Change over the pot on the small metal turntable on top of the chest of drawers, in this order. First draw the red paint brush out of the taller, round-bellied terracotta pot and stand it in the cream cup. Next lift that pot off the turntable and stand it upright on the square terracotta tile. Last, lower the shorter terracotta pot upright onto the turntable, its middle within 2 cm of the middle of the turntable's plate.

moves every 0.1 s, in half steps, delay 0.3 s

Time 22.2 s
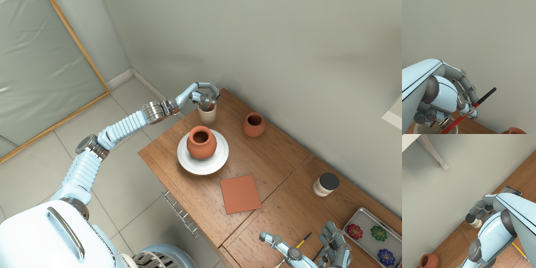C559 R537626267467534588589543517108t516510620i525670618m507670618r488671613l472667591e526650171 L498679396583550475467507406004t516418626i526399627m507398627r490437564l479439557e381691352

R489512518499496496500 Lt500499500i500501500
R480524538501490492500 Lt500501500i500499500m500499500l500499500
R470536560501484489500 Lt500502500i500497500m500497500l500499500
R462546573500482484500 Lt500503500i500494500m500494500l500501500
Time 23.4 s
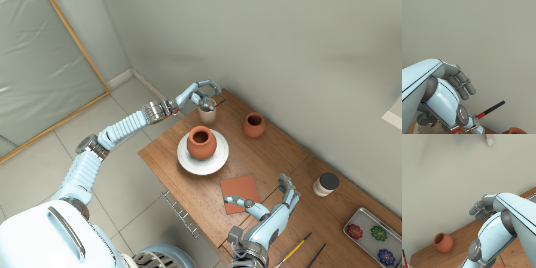C559 R521646297454543578589523540108t516509619i525669619m507669619r488670614l472666592e533657187 L499679397583550475467507406066t516452629i526369628m507369628r490437568l479440561e382691352

R459550581501480483500 L446474518500500503500
R461550577501482483500 L437464525498500504500
R464544568501484486500 L441454530497500505500e453436507
R470536557499486487500 L451448532497500508500
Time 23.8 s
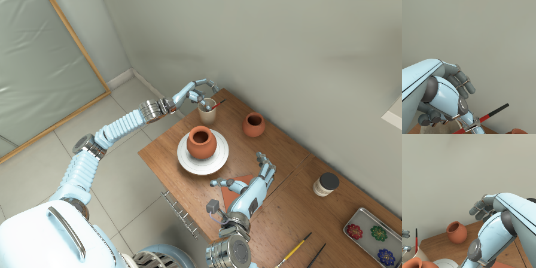C559 R512658315449550570584511554108t516509619i525669619m507669619r488670614l472666592e537666205 L495678398583550475467508406071t516455628i526368628m507368627r491437571l479440563e378690352

R480526541501490492500 L467448529498498510500
R488520526500494494500 L480456526498498510500
R495510512 L489466518497498508500
R498502504 L492476512497498505500
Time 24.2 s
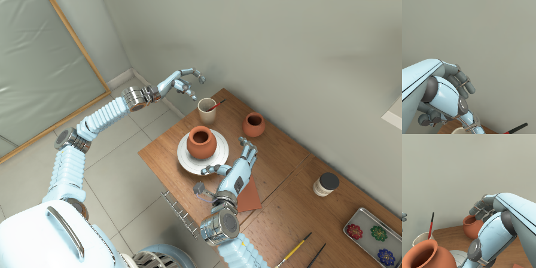C559 R504667330446556562576502565108t516509619i525669619m507669619r488670614l472666592e535674218 L482669404581553474467504406071t516455628i526368628m507368627r491437571l479440563e368677353

L497488505500500503500
hold
L500500500
hold
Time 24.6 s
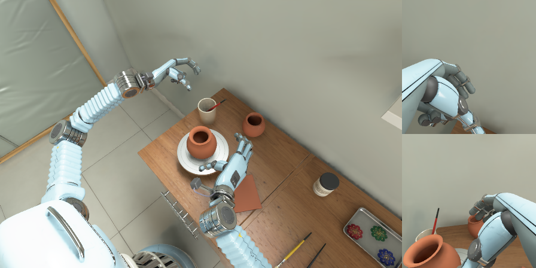C559 R502670334446558561575500567108t516509619i525669619m507669619r488670614l472666592e534676221 L479661408578557474468500405071t516455628i526368628m507368627r491437571l479440563e369669355

R497500500
R489510509
R478522524e492512528
R469532535
R463538540
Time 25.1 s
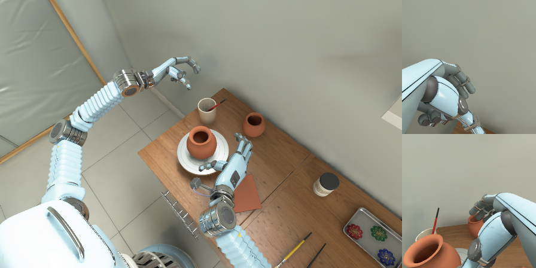C559 R501671334446557561575500567108t516509619i525669619m507669619r488670614l472666592e534676222 L479661409578558474468500405071t516455628i526368628m507368627r491437571l479440563e369669355

R460540543
R462540541
R465536536e477524541
R471530531e481518533
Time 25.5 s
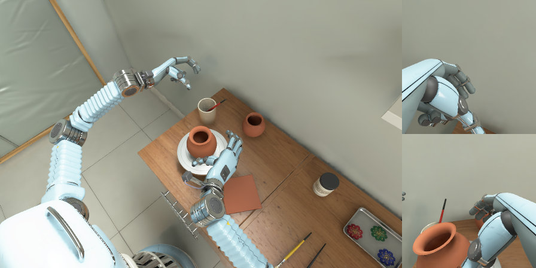C559 R494678342445557561574500567108t516509619i525669619m507669619r488670614l472666592e531681230 L479661409578558474468500405071t516455628i526368628m507368627r491437571l479440563e369669355

R480522523e484514524
R485514513
R492508507
hold
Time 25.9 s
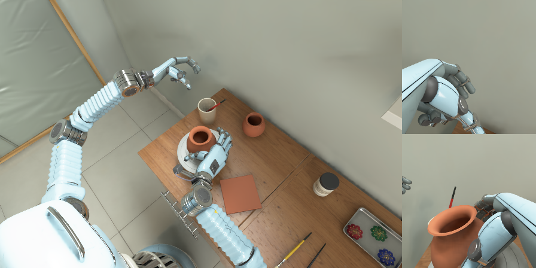C559 R487686350445557561574500567108t516509619i525669619m507669619r488670614l472666592e526687239 L479661409578558474468500405071t516455628i526368628m507368627r491437571l479440563e369669355

hold
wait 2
Rt500505503i500494504m500494504r500494504l500497504
Rt500510507i500488508m500488508r500488508l500492509
Rt500511506i500488507m500488507r500488507
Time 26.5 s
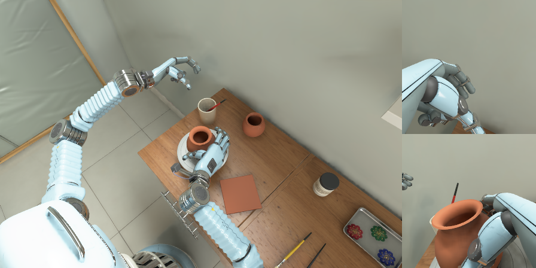C559 R486687352446557561575500567108t516509619i525669619m507669619r488670614l472666592e525688242 L479661409578558474468500405071t516455628i526368628m507368627r491437571l479440563e369669355

Rt500513504i500488505m500488505r500488505l501491509
Rt500510501i500488502m500488502r500488502l501492507
Rt500508501i500486501m500489501r500487501l501491505
Rt500500501i500499501m500497501r500495500l500496502
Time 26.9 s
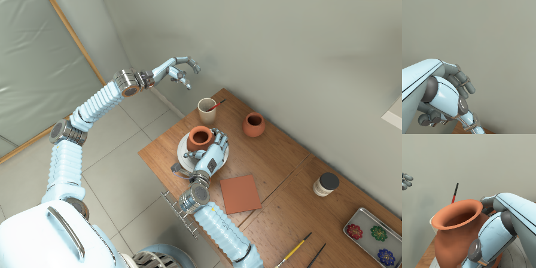C559 R486687352446557561575500567108t516520626i525657626m507658626r489658621l472659600e525688242 L479661409578558474468500405071t516455628i526368628m507368627r491437571l479440563e369669355

Rt500503501i499495503m500495502
R499498498t500510502i499492504m500495502r500502500
Rt500513503i499488504m500493502r500499500
R500496497t500513503i499486502m500490501r500496501l500498500
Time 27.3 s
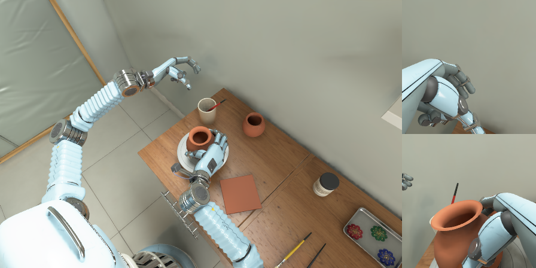C559 R486687352446557561575500567107t516526627i525648628m507651627r489647622l473650606e525688242 L479661409578558474468500405071t516455628i526368628m507368627r491437571l479440563e369669355

R505476493t500519501i499482500m500486500l500491500
R514458485500502500500m500485500r500496501
R534464460500504500500t501520500e525476462
R557480432500504500500i499483502e534484423
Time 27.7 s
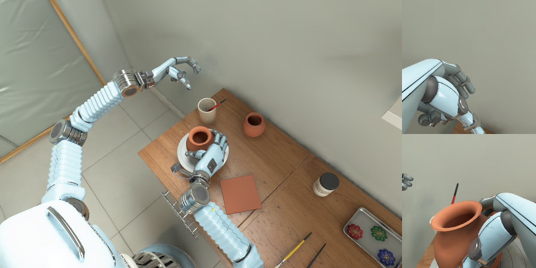C559 R486687351446558561575500567103t516528628i525646629m506650628r488646623l473649606e525688241 L479661409578558474468500405071t516455628i526368628m507368627r491437571l479440563e369669355

R570490418500504500500t501518501e533490400
R572496419500506500500e526488393 L500498497
R569500421500506500500r501496501e519484388
R568506420500504500500e510482383
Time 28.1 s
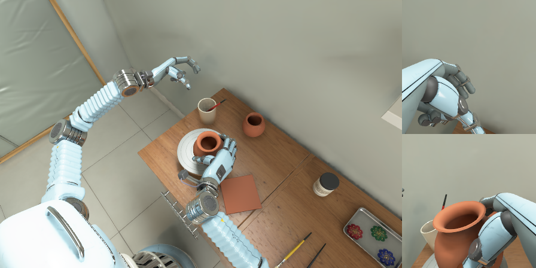C559 R495680341447558562576500565104t515527628i525646627m506650627r488646623l473642606e529684233 L478661409578558474468500405071t516455628i526368628m507368627r491437571l479440563e369669355

R565522422500504500500t500518501i499477504m501481502e498488382 L500500500
R559538430500504500500e488494394
R543552452500504500500e483508422
R523558472e482520452
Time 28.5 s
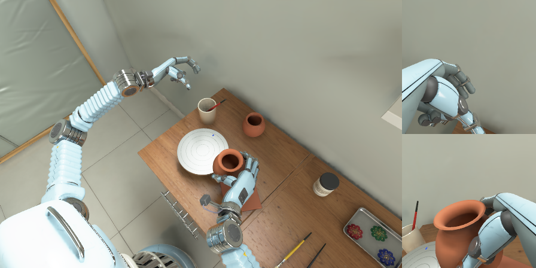C559 R511682324450557565579500561100t516532628i525646627m506650627r489647622l473642606e534681208 L478661409578558474468500405071t516455628i526368628m507368627r491437571l479440563e369669355

R509548486e485524476
R503534495500502500500r500495501e489520491 L499498498
R500516500
Rr500495501
